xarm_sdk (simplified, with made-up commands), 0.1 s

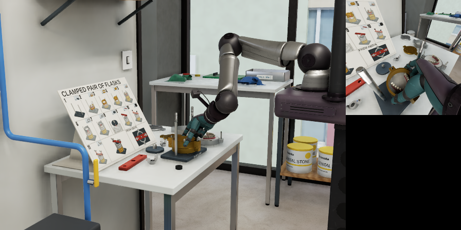R 455 226 60, 46 34 -82, 61 -79 1, 64, tips 16 -8 124, 15 98 125, 6 45 63, -10 43 56, -22 42 51. Camera -390 1562 482, 55 -81 -20, -83 -56 0
arm.set_servo_cartesian([455.5, 225.6, 59.6, 179.0, -34.9, 38.5])
arm.set_gripper_position(569)
arm.move_thumb(16.1, -7.8, 124.2)
arm.move_index(15.0, 98.1, 125.3)
arm.move_middle(6.2, 44.9, 62.6)
arm.move_ring(-10.0, 43.2, 55.6)
arm.move_little(-21.7, 41.6, 50.8)

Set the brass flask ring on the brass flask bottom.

arm.set_servo_cartesian([455.5, 225.9, 61.8, 179.1, -34.9, 38.4])
arm.set_gripper_position(640)
arm.move_thumb(15.1, -12.8, 123.2)
arm.move_index(15.8, 105.8, 123.2)
arm.move_middle(6.2, 43.9, 69.6)
arm.move_ring(-10.0, 39.2, 58.6)
arm.move_little(-20.7, 38.6, 53.8)
